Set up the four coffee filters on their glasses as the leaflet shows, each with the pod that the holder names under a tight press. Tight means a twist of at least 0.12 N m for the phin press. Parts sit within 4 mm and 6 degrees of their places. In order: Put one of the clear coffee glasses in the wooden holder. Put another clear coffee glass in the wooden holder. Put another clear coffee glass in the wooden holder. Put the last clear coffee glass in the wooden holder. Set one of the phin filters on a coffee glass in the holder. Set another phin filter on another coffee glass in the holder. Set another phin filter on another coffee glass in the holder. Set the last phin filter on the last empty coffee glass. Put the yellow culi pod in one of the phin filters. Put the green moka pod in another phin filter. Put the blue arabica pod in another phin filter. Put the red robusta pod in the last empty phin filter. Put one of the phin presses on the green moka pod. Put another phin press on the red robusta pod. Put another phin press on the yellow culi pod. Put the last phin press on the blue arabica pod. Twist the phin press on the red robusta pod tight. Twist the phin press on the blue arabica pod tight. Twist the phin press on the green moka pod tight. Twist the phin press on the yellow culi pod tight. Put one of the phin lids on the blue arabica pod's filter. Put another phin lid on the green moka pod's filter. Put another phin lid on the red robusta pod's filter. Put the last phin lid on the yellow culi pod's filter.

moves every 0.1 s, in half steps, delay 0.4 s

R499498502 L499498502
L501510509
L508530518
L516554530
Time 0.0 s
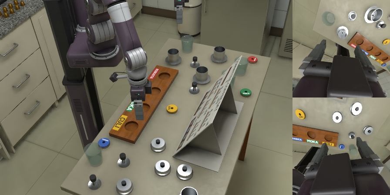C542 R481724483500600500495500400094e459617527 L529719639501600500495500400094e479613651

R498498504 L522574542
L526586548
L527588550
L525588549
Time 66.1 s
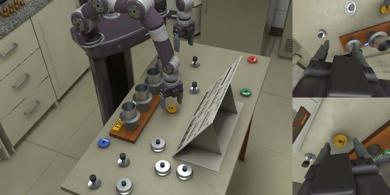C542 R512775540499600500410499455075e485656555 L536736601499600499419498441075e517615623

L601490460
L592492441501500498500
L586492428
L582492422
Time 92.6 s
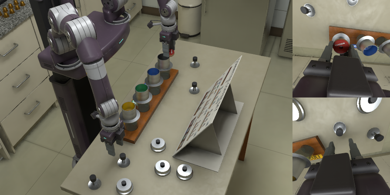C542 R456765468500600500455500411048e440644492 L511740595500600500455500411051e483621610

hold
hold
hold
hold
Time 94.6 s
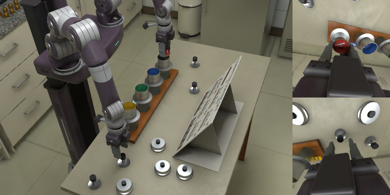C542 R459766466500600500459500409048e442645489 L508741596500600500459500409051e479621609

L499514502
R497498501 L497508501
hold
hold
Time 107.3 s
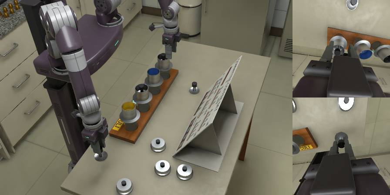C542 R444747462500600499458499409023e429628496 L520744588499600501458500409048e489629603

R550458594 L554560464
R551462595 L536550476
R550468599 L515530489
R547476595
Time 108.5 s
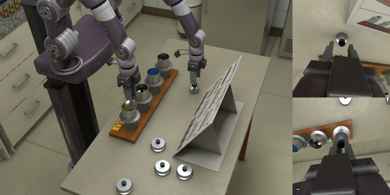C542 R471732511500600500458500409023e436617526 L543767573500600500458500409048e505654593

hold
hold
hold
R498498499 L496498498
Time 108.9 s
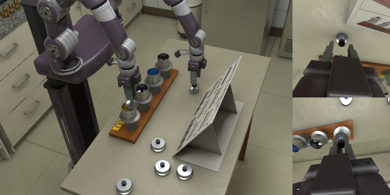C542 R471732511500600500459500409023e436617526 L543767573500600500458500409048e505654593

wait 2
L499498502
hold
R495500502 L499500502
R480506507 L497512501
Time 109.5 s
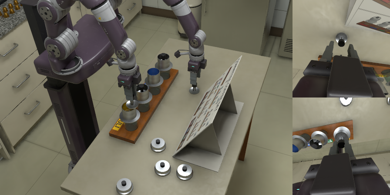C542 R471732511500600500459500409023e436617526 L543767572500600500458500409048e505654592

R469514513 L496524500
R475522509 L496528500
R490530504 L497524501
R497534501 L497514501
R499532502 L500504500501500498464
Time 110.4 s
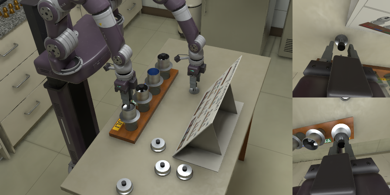C542 R467741512500600500458500409023e440621524 L543773572500600500458500409040e506659591

hold
R497500501500500500500
hold
L497494501
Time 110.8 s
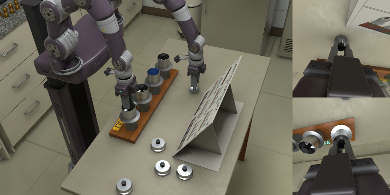C542 R466745512500600500458500409027e442623523 L543773572500600501458501409024e506659591

L497474501
R499494502 L496448500
R500474500 L485422500
R507454499500500500495 L473404497
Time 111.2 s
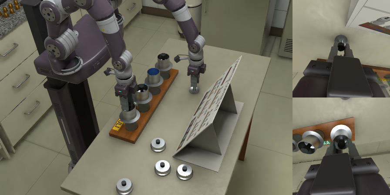C542 R466746512500600500458500409041e443624523 L543773572500600501458501409024e506659591

R536446487 L454400496499500502500
R568452472 L440408494
R592468462 L425422493
R598484463 L413434490
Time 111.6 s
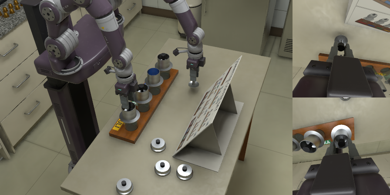C542 R467741512500600500458500409036e439620524 L540758572501600500458501409024e501646593

R582492469 L405442489
R557494478 L398448490
R529496488 L393454492
L397464492
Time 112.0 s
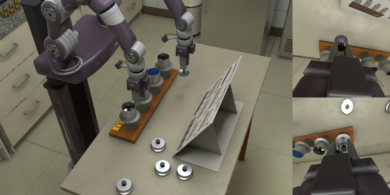C542 R485733505499600500458500409036e445622522 L525741570501600500458500409024e487629596

R499498502 L421490493
L448514496
L475516498
hold
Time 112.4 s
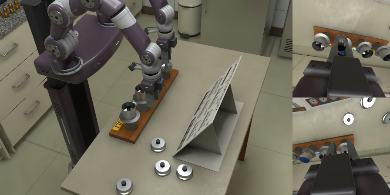C542 R493733501499600500458500409036e449625520 L504731568501600500458500409024e471619598

R499498502
L495498502
hold
hold
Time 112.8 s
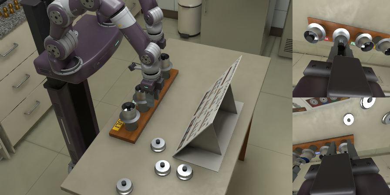C542 R493733501500600500458500409036e449625520 L497733567500600500458500409024e469619597

hold
hold
L487508505
L477520508
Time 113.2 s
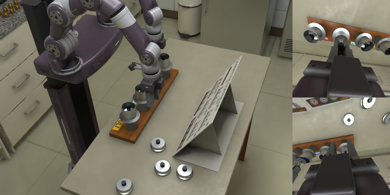C542 R493732501500600500458500409036e449625520 L497733567500600500458500409024e469619597

L482526508
L492528503
L499530502
L499532502
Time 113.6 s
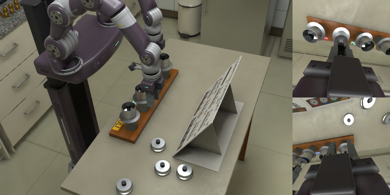C542 R493733501500600500458500409036e449625520 L495736568500600500458500409024e469620597

L499530502
L497526501
L497514501
L497504501501500498518
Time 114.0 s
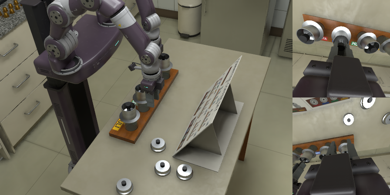C542 R493733501500600500458500409036e449625520 L494742568500600500458500409024e472624593

L499500502
hold
hold
L499494502
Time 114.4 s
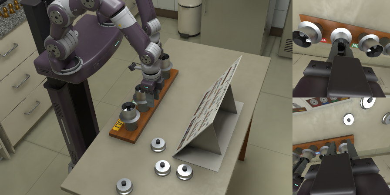C542 R493733501500600500458500409036e449625520 L494746568500600500458500409024e473626591

L500476500
L504458495500500500540
L526452474
L553456451
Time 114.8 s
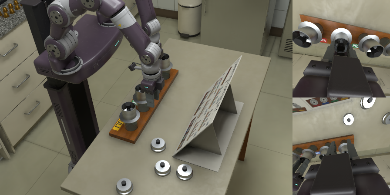C542 R493733501500600500458500409036e449625520 L494746568500600500458500409042e473626591

L570468436
L576480432
L577488430
L577490430498502499500
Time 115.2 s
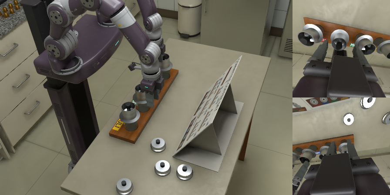C542 R492732502500600500458500409036e449625520 L500737563500600500458500409082e473623593

L575492429
L573492433
L560494445
L543496459
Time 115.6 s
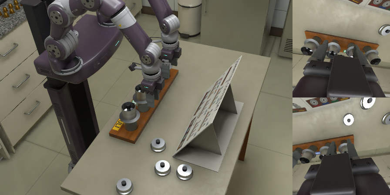C542 R493733501500600500458500409036e449625520 L517734547500600501458501409082e481630585

L524498480
hold
L499498502
L497498501
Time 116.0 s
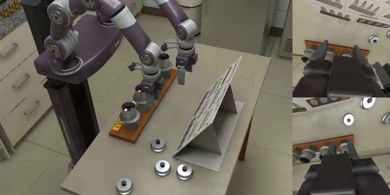C542 R493733501500600500458500409036e449624520 L530732535499600501458501409082e488640578

hold
hold
hold
hold
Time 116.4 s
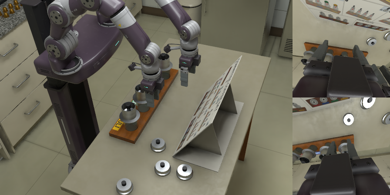C542 R493732501500600500458500409036e449624520 L531732534500600500458500409082e489640578

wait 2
B498500504
B492500515
B483499529
B474498544
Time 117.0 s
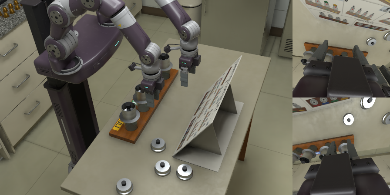C542 R493733501500600500458500409036e449624520 L531732534500600500458500409082e488640578

B467497557
B463497565
B460497570
B460497571
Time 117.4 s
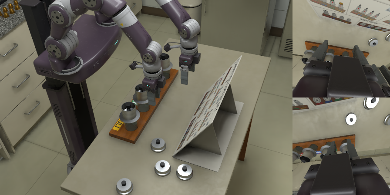C542 R494733508500600500464500407036e448624526 L530733543500600501463500407082e483640587

B462496567
B466497560
B471498550
B479499537
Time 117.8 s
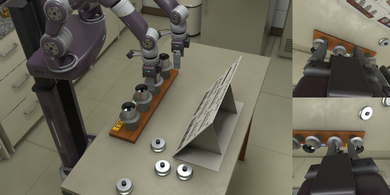C542 R492732531500600500483500401036e444624540 L520732573500600500482500402082e466640606

B488499521
hold
hold
hold
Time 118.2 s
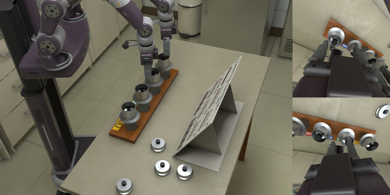C542 R487732550500600500500500400036e440625550 L508732595500600500499500400082e451641618

hold
hold
hold
L497500501
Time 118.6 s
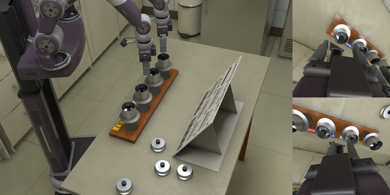C542 R487733552500600500502500400036e439625550 L507733598500600500501500400082e450641619

L502504501498502495500
L504508502496504490500
L502510501494506482500
L500512500493508475500
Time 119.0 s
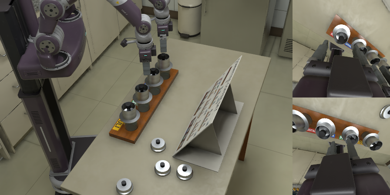C542 R486732552500600500502500400036e439624550 L506732598500600500501500400082e449640619

L497512501491510470500
L494510504490512468500
L489506506489512463500
L484500508491512459500
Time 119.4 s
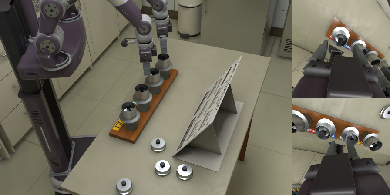C542 R487733552500600500502500400036e439624550 L507735598510599497497497400082e447638620

L475490509491514455500
L467480512491514455500
Re502504501 L459472515492512456500e463476515
L452466517492512456500e464480513
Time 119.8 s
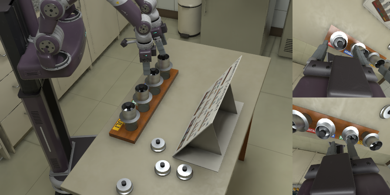C542 R486733552500600500502500400036e439625550 L506737598533593488487491401082e440632623

L447462517494510456500e464484513
L447458519495508459500
L447456519496508462500
L449458518496506468500
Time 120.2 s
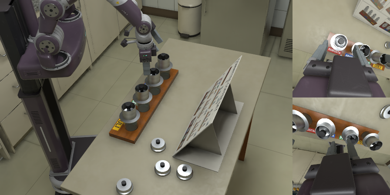C542 R486732552500600500502500400036e439625550 L499733601560577477475491404082e431627627

L455462514498504473500
L465468511500504480500
L477478508499502487500
L490488504499500491500
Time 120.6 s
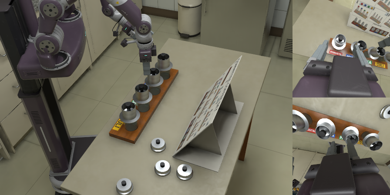C542 R486733552500600500502500400036e439625550 L487724605578555470466496406082e423625629

L496496500
hold
hold
hold
